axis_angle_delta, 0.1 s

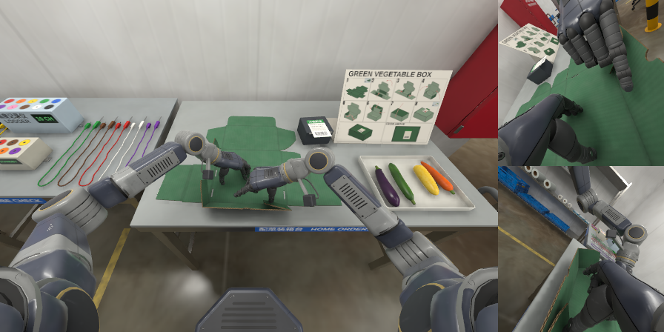R 415 -17 67, 1 26 -97, 3 96 26, 70, tips 14 -11 123, 15 105 124, 6 44 75, -10 40 66, -22 39 60. L 524 57 17, 0 1 -100, -31 95 0, 73, tips 15 -4 125, 21 -92 128, 5 -93 125, -12 -100 122, -28 -98 106. Base. Head 0 50. Camera 107 -1 590, 64 0 -77, 0 -100 0

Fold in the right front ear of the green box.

right position: -0.7 0.3 0.0; rotation: 0.36 0.64 -0.68 0.3; gripper: 6.9; thumb: 0.2 0.0 0.0; index: 0.0 0.0 0.0; middle: 0.0 0.0 0.0; ring: 0.0 0.0 0.0; little: 0.0 0.0 0.0
left position: -0.1 0.2 -1.3; rotation: -0.18 0.88 -0.44 0.3; gripper: 8.3; thumb: 0.0 0.7 0.0; index: 0.0 -0.5 -0.2; middle: -0.1 -0.5 0.1; ring: 0.0 -0.1 0.0; little: 0.0 -0.1 -0.1
base: 0.0 0.0 0.0
head: 0.0 -0.1
